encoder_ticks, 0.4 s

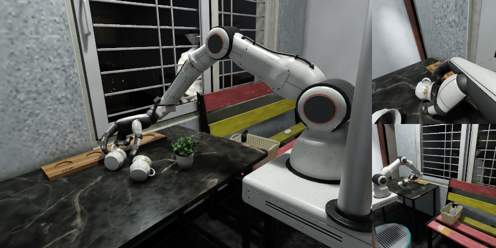R joints -4 56 76 -81 -77 128, 686 305 357, -41 62 -66, 73 66 17, 90, tips 21 11 177, 34 121 178, 9 122 178, -14 57 94, -30 56 85. Torso joints 435. Base. Camera -154 637 716, 74 -60 -29, -64 -76 -6
2001,2683,2916,1127,1172,3510,90,21,11,177,34,121,178,9,122,178,-14,57,94,-30,56,85,435,0,0,2048

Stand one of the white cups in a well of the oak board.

1983,2690,2938,1143,1197,3473,81,21,16,177,34,116,178,9,117,178,-14,57,93,-30,56,84,435,0,0,2048
